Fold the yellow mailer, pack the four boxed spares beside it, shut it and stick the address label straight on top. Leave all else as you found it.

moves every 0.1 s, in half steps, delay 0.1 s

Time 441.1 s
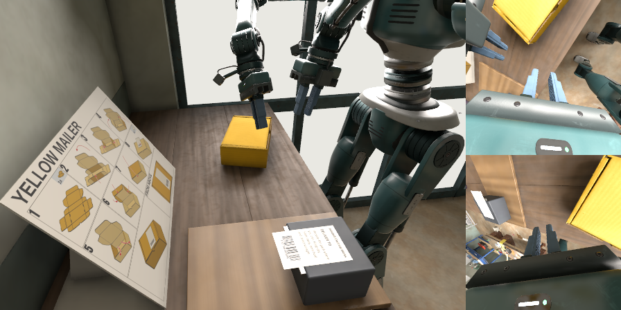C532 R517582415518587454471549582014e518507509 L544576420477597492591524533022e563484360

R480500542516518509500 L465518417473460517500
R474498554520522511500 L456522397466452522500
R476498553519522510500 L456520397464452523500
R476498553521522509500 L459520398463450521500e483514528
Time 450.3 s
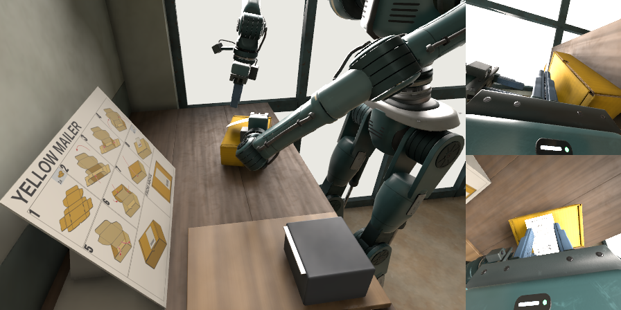C532 R500580454479598503517500598041e520490516 L520590439519511598498599489000e561533366

L505528496500498500500
L504526499
L504524499
L502514499
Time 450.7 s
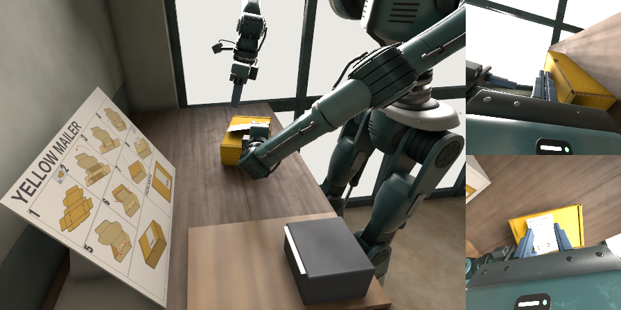C532 R500580454479598503517500598041e520490516 L521596438518511598498599490000e562538368

L502508499
hold
hold
hold
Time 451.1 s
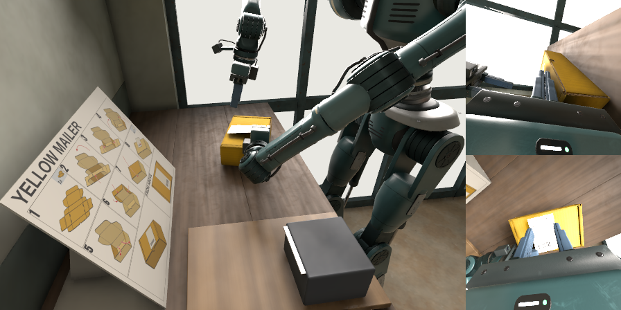C532 R500580454479598503517500598041e520490516 L521598438518511598498599490000e562539369

R494528496
R491556493 L502500499
R488572492500502500500 L504500499
R488568492500502500500
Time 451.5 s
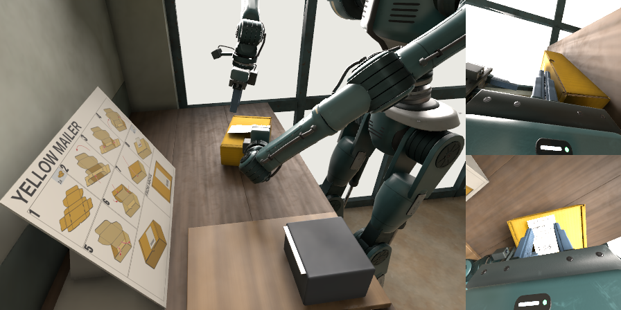C532 R499586453480598504517500598041e519494514 L521598438518511598498599490000e562539369

R491558493e493546483 L502500499
R494546496e496546495
R497534497e497540499
R498526501e499522498
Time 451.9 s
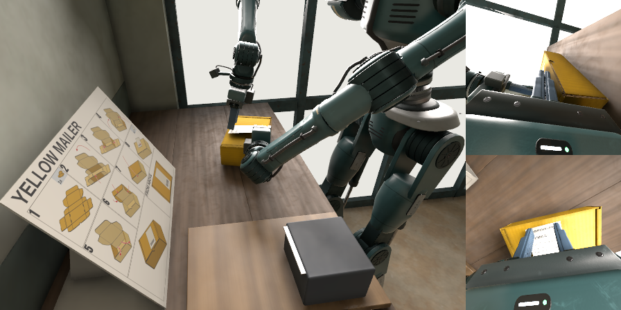C532 R497598452480598504518500598041e518503511 L522598438518511598498599489000e563539368

R500514500e499510498
hold
hold
hold
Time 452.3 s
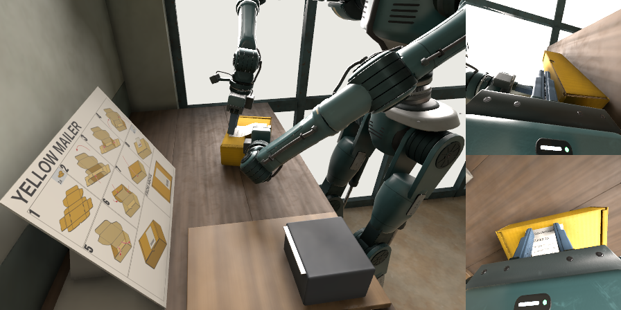C532 R497601452480598504518500598041e518506511 L522598438518511598498599489000e563539368

R498506501
R498508501
hold
hold
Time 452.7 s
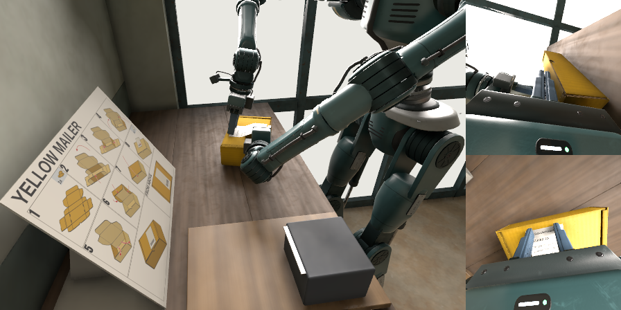C532 R497601452480598504518500598041e518506511 L522598438518511598498599489000e563539368

R498510501 L501496497502502499512
R498512501 L500492494
L496494484500500500500
L494496474
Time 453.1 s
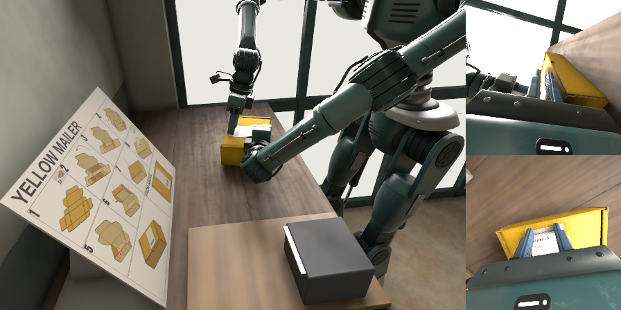C532 R497601452480598504518500598041e518506511 L522597437519510598498599490012e563539368

L491492462
L488482453
L488462455
R498510501 L490442463
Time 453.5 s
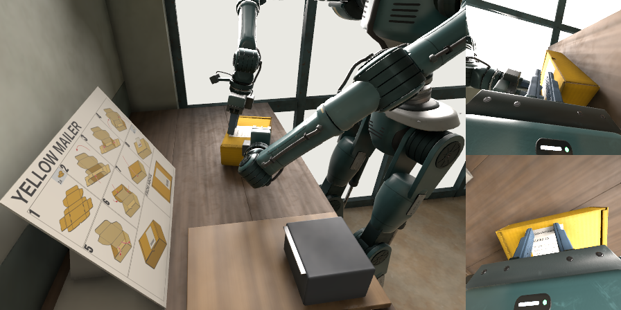C532 R497601452480598504518500598041e518506511 L520594429518511598498599490012e563537365

R501496502 L492432475
R506482500 L496436484
R526482494 L500458494
R544496491
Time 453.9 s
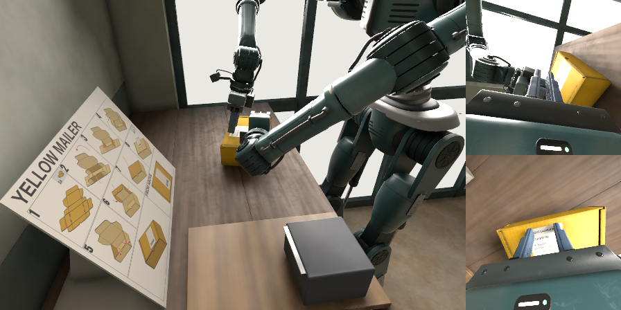C532 R498599451480598504518500598041e518505511 L519581424518511598498599490012e563526357

R536516492
R516528498
R503522501
R501508502 L500500500
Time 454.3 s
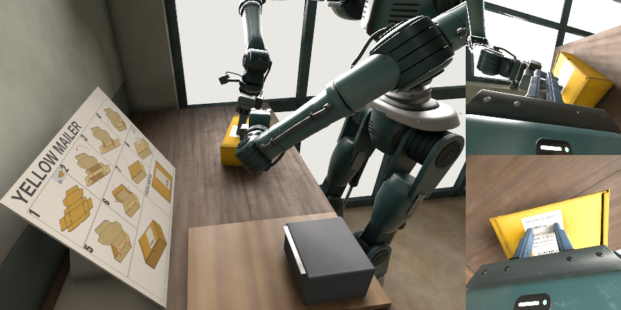C532 R504602450479598504518500598041e518506510 L520580424518510598498599490012e564525356

R503494501
R506482504
R517482521e503480523
R529496540e504484533
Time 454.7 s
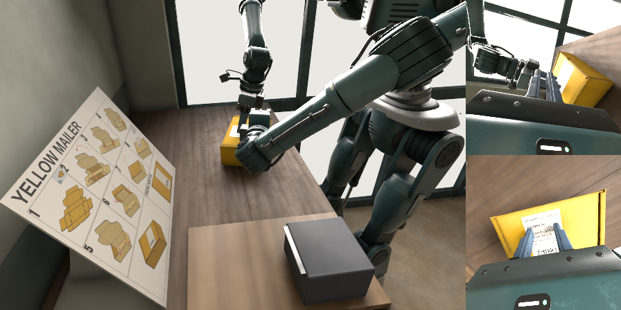C532 R504599451479598504518500598041e518506511 L519580424518510598498599490012e564525356

R523516532
R510526513
R503520501
R502506499
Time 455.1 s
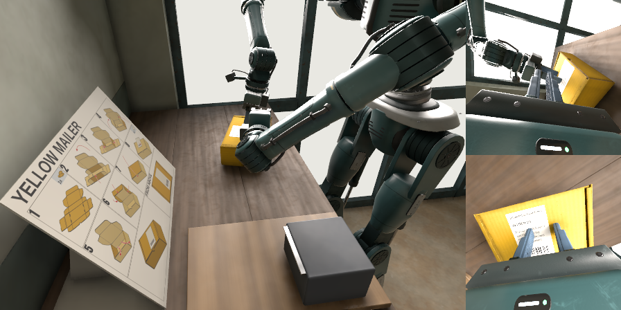C532 R508602456479598504518500598041e518505515 L519580424518510598498599490012e564525356

R502494499
R506480493
R512480471
R517496452
